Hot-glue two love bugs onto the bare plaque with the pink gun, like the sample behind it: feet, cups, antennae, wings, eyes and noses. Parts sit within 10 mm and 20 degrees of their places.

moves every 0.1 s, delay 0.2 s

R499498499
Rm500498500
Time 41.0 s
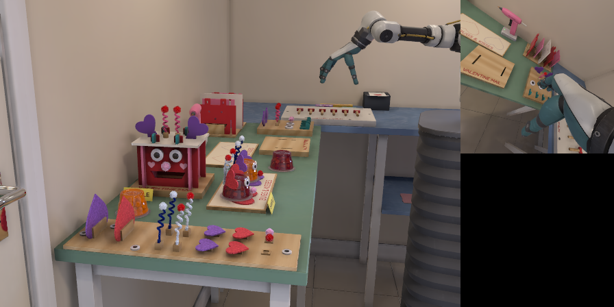C516 R596556689500600500407500538096t515488623i521606624m504606625r487607622l472604602e699518678

Ri498500500m500481499r500489501l500498501
Ri496500500m500456485r500458494l502476507
Ri495500500m502445462r502437467l506446496
Rm502460457r503451448l507440468
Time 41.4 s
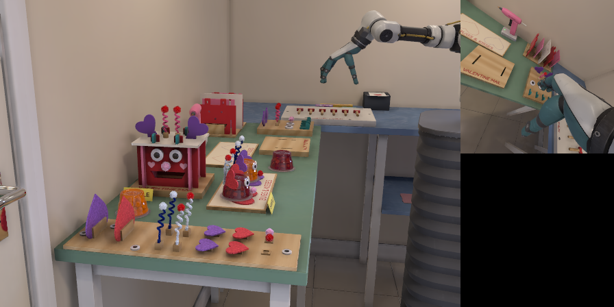C516 R596556689500600500407500538091t515488623i519605624m504583622r487589622l472597606e699518678

Ri498500500m502484470l505463455
Rm501496487l501490465
Rm500499494l500500486
Rm500500496r500500495l500501494
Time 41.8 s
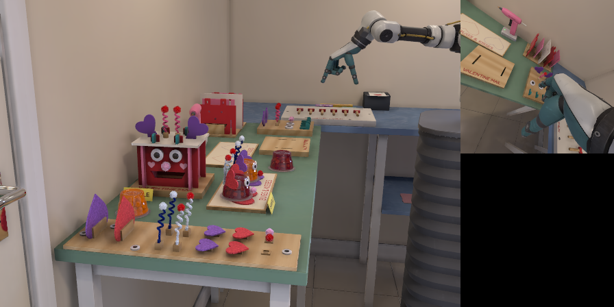C516 R596556689500600500407500538072t515488623i516605624m506544580r490540572l479538570e699518678

R495499503498502502500m500500497e499514498
R490499508494505506500e496526497
R485500513491507510500e493535497
R482500515489508511500
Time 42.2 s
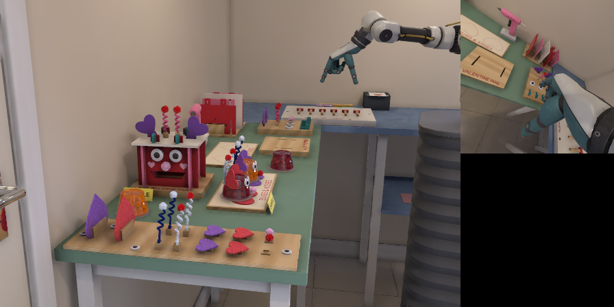C516 R595556690497600497408499540072t515488623i515605624m506543575r490540566l479539560e698523678

R483502514489508510500
R484502510490507509500
R489500506493505506500
hold
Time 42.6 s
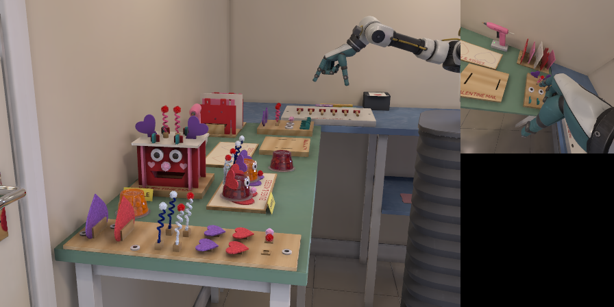C516 R588557695483597483413493549072t515488623i515606624m506543574r490540566l479539560e694536676

hold
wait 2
R499499499
R499498498
R499497498
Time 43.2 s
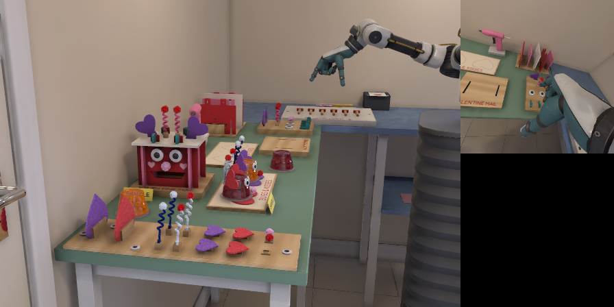C516 R587557696480596481415493551072t515488623i515606624m506543574r490540566l479539560e693538676

hold
hold
hold
R492485497498505502500t500506502i500494502
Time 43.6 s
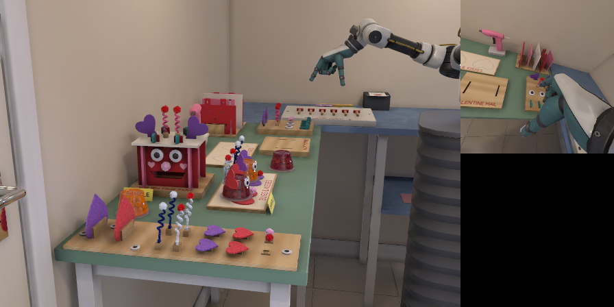C516 R586556695480596481415493551072t515488623i515606624m506543574r490540566l479539560e692538676

R484470495495510503500t500512501i500489501
R475457492494513506500i500488501
R471455491496514507500t500511500i500489500
R474466494499514508500t500511500i500488500
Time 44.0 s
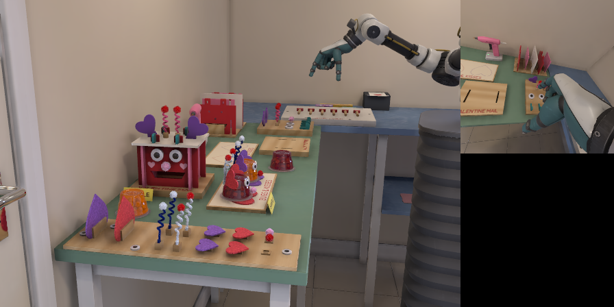C516 R583550695476595479419493558058t515497625i515596626m506543574r490540566l479539560e686543674

R481482498501512507500t500512500i500488500
R491494501501508504500t500512500i500489500
Rt500510500i500488500
Rt500510500i500488500
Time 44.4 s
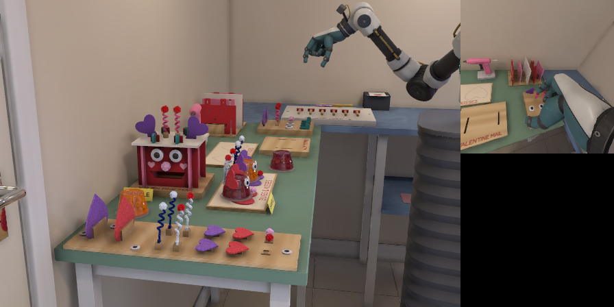C516 R573539693464591482431487571037t515510625i515581626m506543574r490540566l479539560e665555668

Rt500509500i500495500
Rt500501500i500499500
Rt501509498i501487497m500500499r500500499l500500499
Rt500504500i500497500m500501500r500501500l501500500
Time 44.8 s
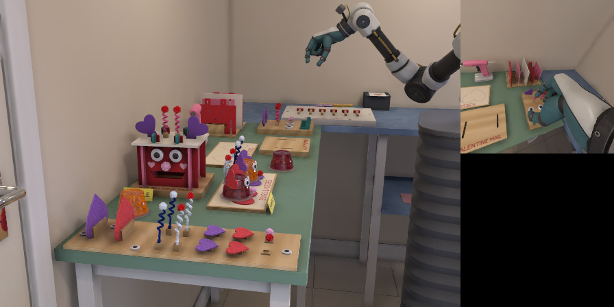C516 R573539694463591483432486572020t515522625i516570626m506543574r490540566l479539560e663556667

Rt501512498i501490498m500500499r500500499l500500499 B501501502
Rt499500501i499505501m500500501r500500501l500500501 B503506509
B507513519
R497498497501500500500 B511522530
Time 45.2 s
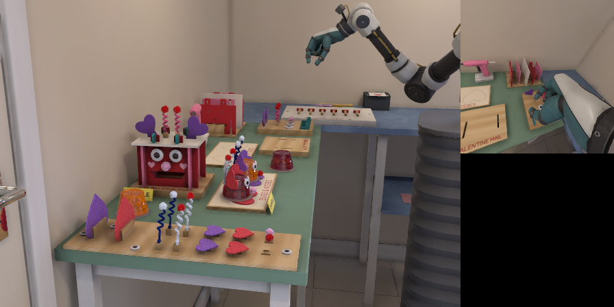C516 R573539693463591483432486572008t516530623i516562624m506544574r490540566l479539559e662556667

Rt500498500 B516529541
Rr500500499 B519536551
R497499498 B522542560
B523548568
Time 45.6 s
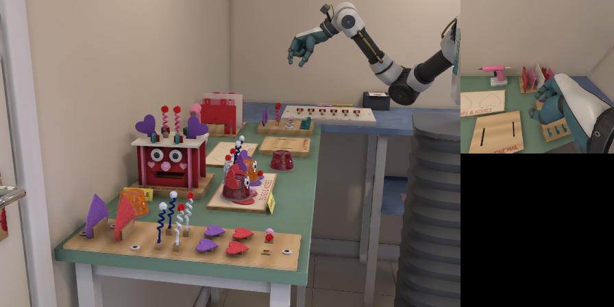C516 R552539677464591480426485565014t515526625i515568625m506544575r490540567l479539560e646557660

B525552574
B527557579
B528559582
B528560585
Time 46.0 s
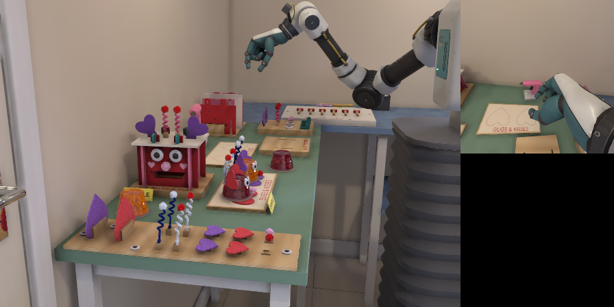C516 R509539632470591472413486547015t515526624i515568625m506544575r490540566l479539560e602556634

B528560585
B528559583
B528558581
B526554576
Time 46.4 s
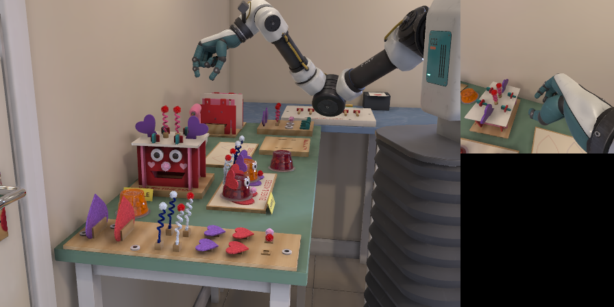C516 R479539581477591467405486528015t515526624i515568625m506544575r490540566l479539560e574556608

B524550571
B522545564
B520539556
B517532547
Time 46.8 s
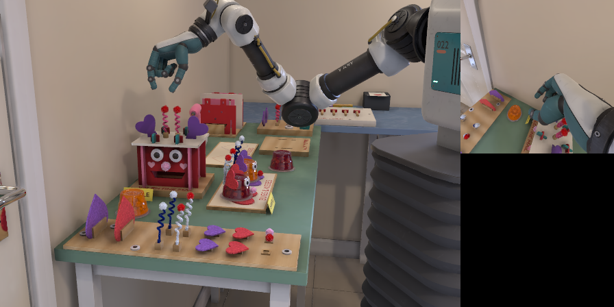C516 R461539524484591462401486507015t515526624i515568625m506544575r490540566l479539560e547556571

B513525536
B509518526
B505510514
hold
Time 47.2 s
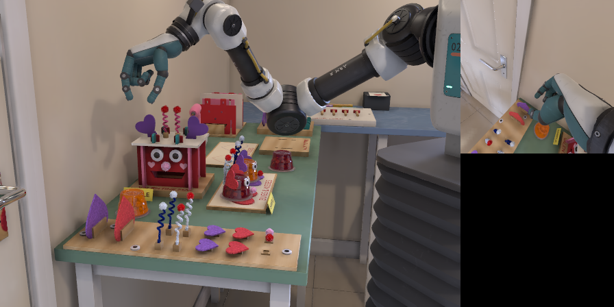C516 R456539490489591461401486494015t515526624i515568625m506544575r490540566l479539560e535556545

hold
hold
hold
hold
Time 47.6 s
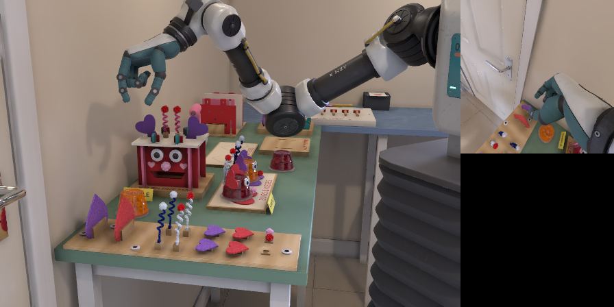C516 R456539487490591460401486493015t515526624i515568625m506544575r490540566l479539560e533556540

R500513498499504499500
R498530501497509498500
R497551503495515496500
R496560502493518496500
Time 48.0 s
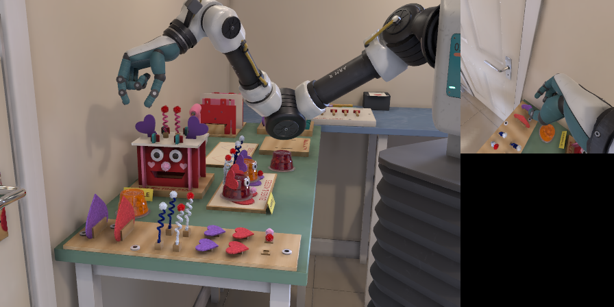C516 R455542486489591460401486496015t515526624i515568625m506544575r490540566l479539560e533557539

R496566501493520495500
R495563501493519495500
R497549500495515496500
R498534500497510498500
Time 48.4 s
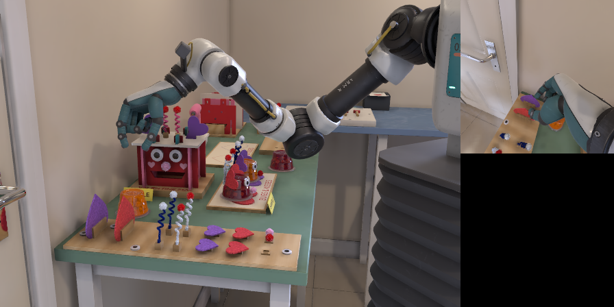C516 R453568487484588455403494523015t515526624i515568625m506544575r490540566l479539560e545571535

R500516500498506499500
hold
hold
hold
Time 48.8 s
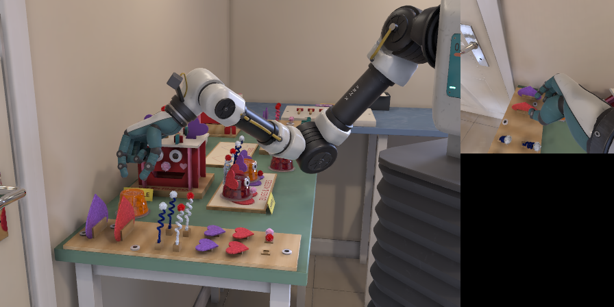C516 R452577487482586453405498532015t515526624i515568625m506544575r490540566l479539560e549576531

hold
R501498499
R499503496
R495511492
R493519487500501500500
R492524484
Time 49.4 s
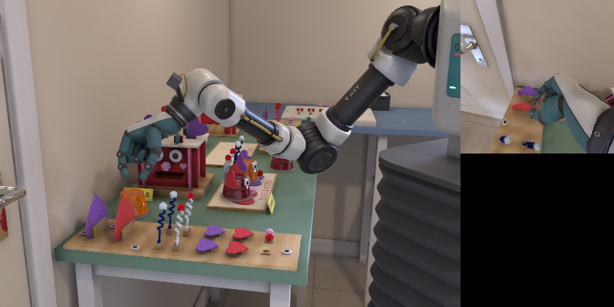C516 R452578486482586453405498532015t515526624i515568625m506544575r490540566l479539560e549577529

R494523484
R496517488
R499509494
R500503498501500501500
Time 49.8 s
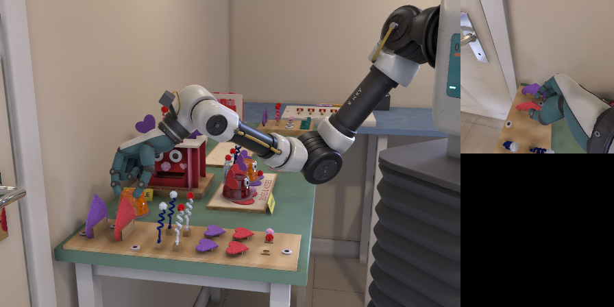C516 R449586481482586453406498533015t515526624i515568625m506544575r490540566l479539560e550579521

hold
hold
R502498499
Rt500505500i500495500
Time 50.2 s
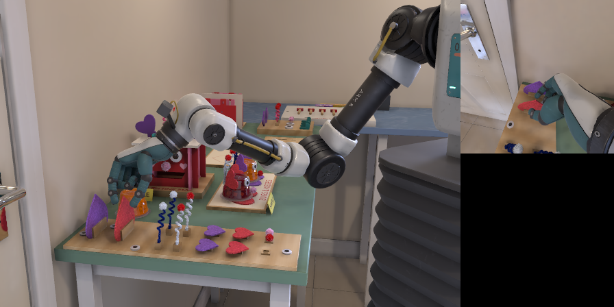C516 R448589480481587454406497533015t515526624i515568625m506544575r490540566l479539560e551580519

hold
Rt500505500i500495500
Rt500504500i500495500
Rt500504500i501495500
Rt500504500i501495500
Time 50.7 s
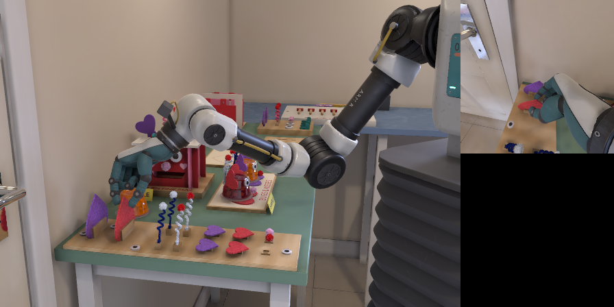C516 R448589480481587454406497533008t515531624i515563625m506544575r490540566l479539560e551580519

Rt500504500i501495500
Rt500504500i500495500
Rt499504500i500495500
Rt499505500i500495500
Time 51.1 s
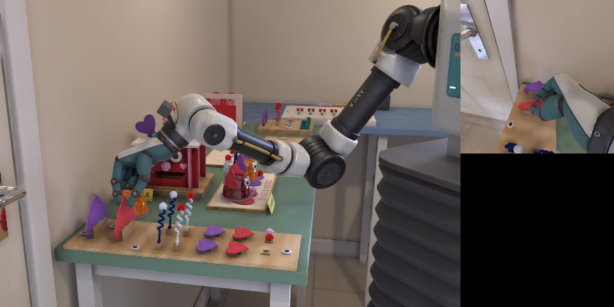C516 R448589480481587454406497533000t515535624i516557626m506544575r490540566l479539560e551580519

R501496500t500505500
R501486500t501504498i501495498m500500499l500500499
R501475500t501508497i501492497m500500497r500500498l500500498
R501468499t502512495i502489496r500500497l501500497
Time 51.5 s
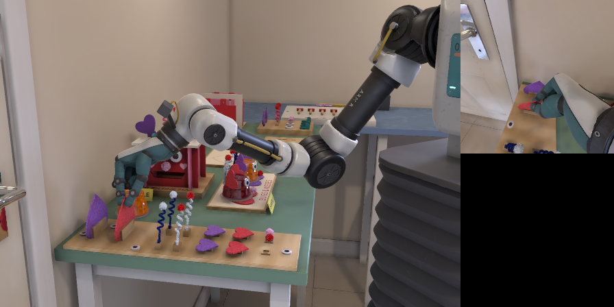C516 R448589480481587454406497533000t515538625i516553626m506544575r490540566l479539560e551580519

R501470499t501514495i501492497m500500497r500500497
R501480499t501513495m500500497r500500497l501501497
Ri501494497m500500497r500500497
R502497500i501494497m500500497r500500497l500500498
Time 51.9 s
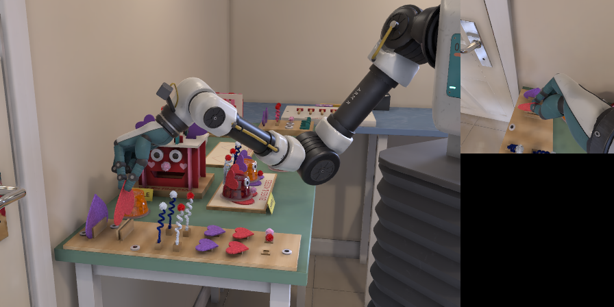C516 R448580480481587454406497533000t515537625i517549625m506544572r490540563l479539557e547578519

Rt502513496i501494497m500500497r500500497l500500498
hold
R506492498498501498500m500500497r500501497l500501498
R513480496496501494500
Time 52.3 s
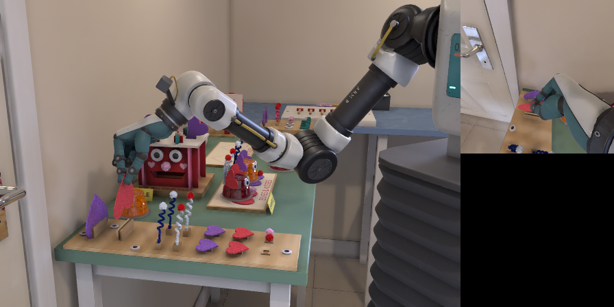C516 R448578480481587454406497533000t515537624i517549625m506544567r491540559l479540554e547577519

R522463495494501491500m500500497l500501498
R531450495493500488500i501494497m500501498r499501499
R534440496494497489500
R533435499496491493500
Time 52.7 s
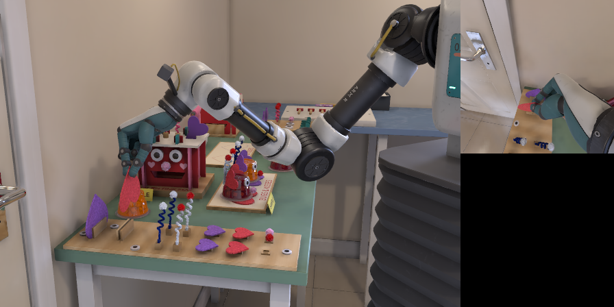C516 R453569479487585449406507534000t515537625i517549625m506544564r491541557l478541552e542574521

R526433501497484499500i501494497r500502499l500501499
R518434503497476505500
R512446503495474506500
R509465503494478503500
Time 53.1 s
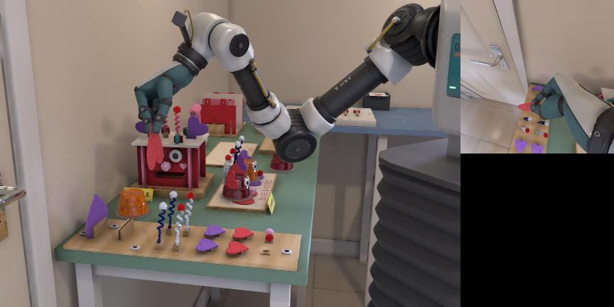C516 R465546478500583444403514521000t515537625i517549625m506545563r490542556l478542551e534560534

R507482501494486499500
hold
hold
hold
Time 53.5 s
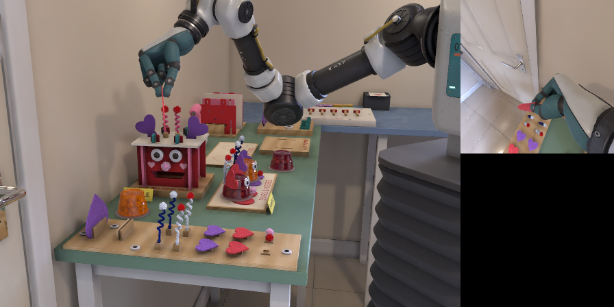C516 R468535480511580441401511497000t515537625i517549625m506545563r490543556l478542551e533549547

hold
hold
B498497498
Rt503514495i501495497 B495493494
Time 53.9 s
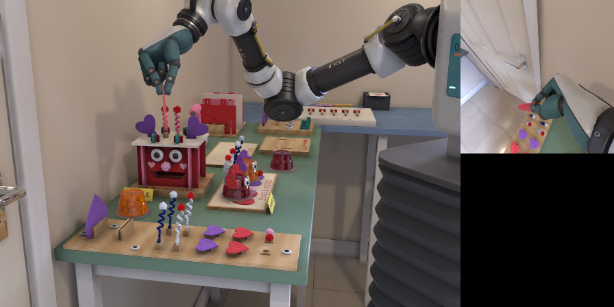C516 R468534479513579440401512495000t515537625i517549625m506545563r490543556l478542551e533548549

B492487488
B489482483
B486477479
B483473476
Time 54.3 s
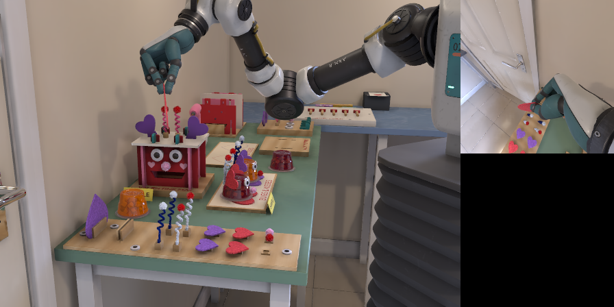C516 R469534486511579440401512497000t516538624i517549625m506545563r490543556l478542551e536547558

B480469473
B478466470
B477464467
B475462465
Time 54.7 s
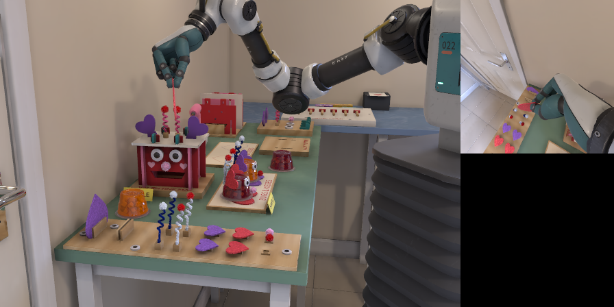C516 R470534507508579439401512503000t516538624i517549625m506545563r490543556l478542551e542547572

B475462465
B475462465
B476462466
B476463467
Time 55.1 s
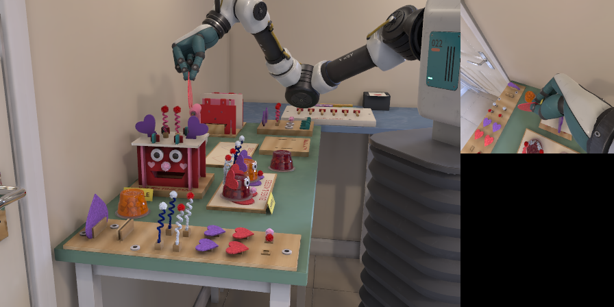C516 R477534540502579439402512513000t516538624i517549625m506545563r490543556l478542551e554548597

B478466469
B480469471
B482473475
B485477479
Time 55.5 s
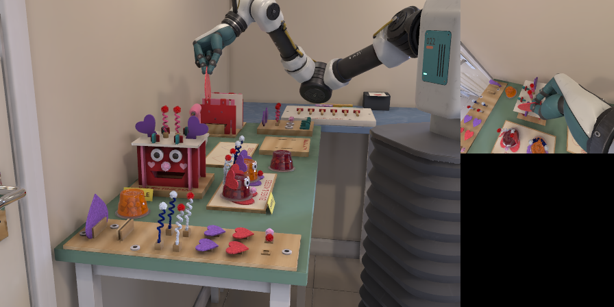C516 R486534571496579439403512522000t516538624i517549625m506545563r490543556l478542551e567548620

B488481483
B492486488
B495492493
hold
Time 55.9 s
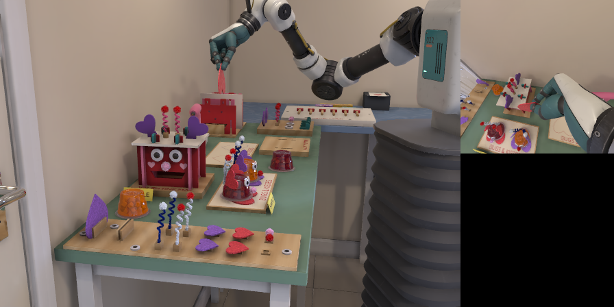C516 R494534591492579439405512528000t516538624i517549625m506545563r490543556l478542551e578548634

hold
hold
Ri501496498
hold
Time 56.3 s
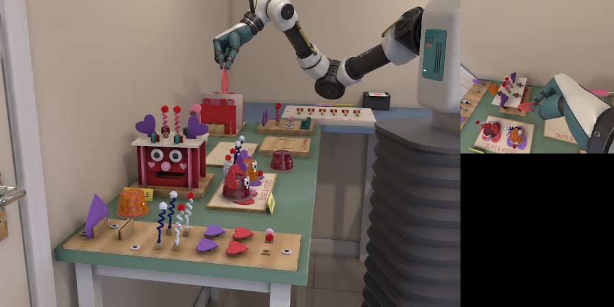C516 R495534594491579439405512529000t516538624i517549625m506545563r490543556l478542551e580548637

hold
hold
hold
hold
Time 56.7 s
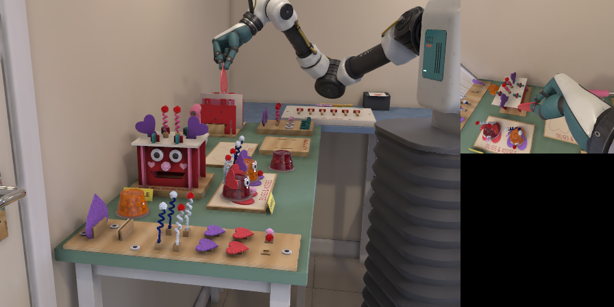C516 R495534595491579439405512529000t516538624i517550625m506545563r490543556l478542551e580548637

R502510504501500497500
R504523510501500493500
R506539518501500489500
R507547523501500486500
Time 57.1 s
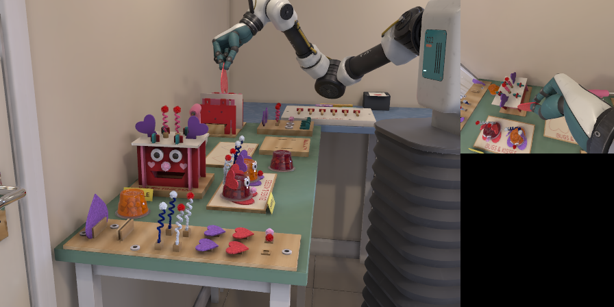C516 R495536595493579440405514529000t516538624i517550625m506545563r490543556l478542551e582548639

R508553526502499485500
R508555526502499484500
R508555525502499484500
R508556524502500484500
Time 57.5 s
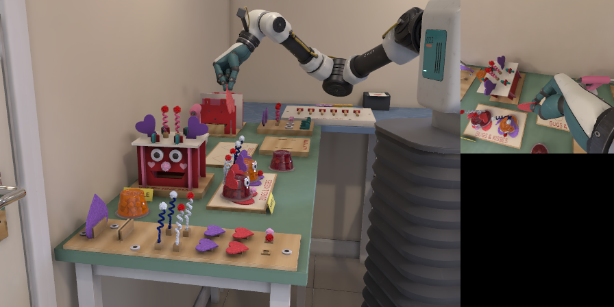C516 R498555605508580441409530529000t516538624i517550625m506545563r490543556l478542551e588548642

R508553524502500485500
R507549523502500486500
R506537518502499489500
R505525511502499493500
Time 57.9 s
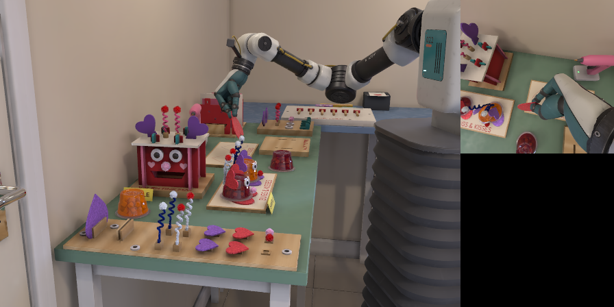C516 R501574613522578442416546529000t516538624i517550625m506545563r490543556l478542551e588553639

R503511504501500497500
R502503501501500499500
R501499499
hold
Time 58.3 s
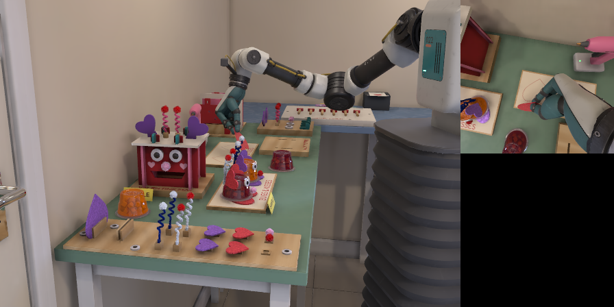C516 R503586619532576443422554530000t516538624i517550625m506545563r490543556l478542551e586557635

R501498499500500500500
R499503500499501498500
R496511501497503493500
R494517500496503492500
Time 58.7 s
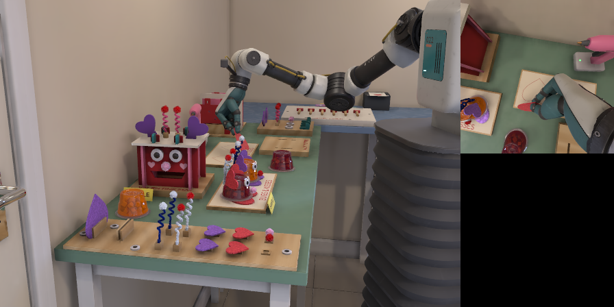C516 R503586619532576444422555530000t516538624i517550625m506545563r490543556l478542551e586558634

R496516499497502493500
R499510498
R501504499
hold
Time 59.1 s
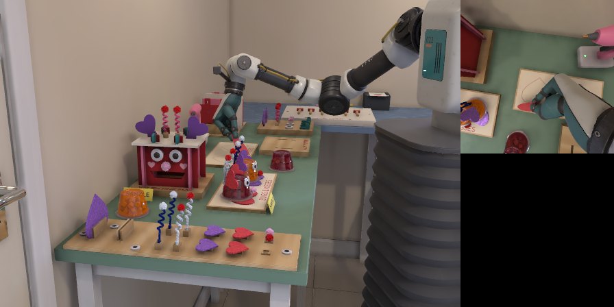C516 R501591619536571440427562529000t516538624i517550625m506545563r490543556l478542551e581560629

hold
R501498499
Rt502511497i500496499
Rt501504499i500499500
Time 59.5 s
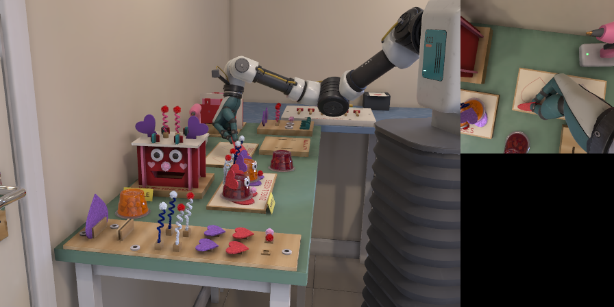C516 R501592619537571440428563530000t516538624i517550625m506545563r490543556l478542551e580560628

Rt500499500i500501500
Rt500496500i500502501
Rt500495500i500504501
Rt500484499i498521500m500499505r500498504l500498503
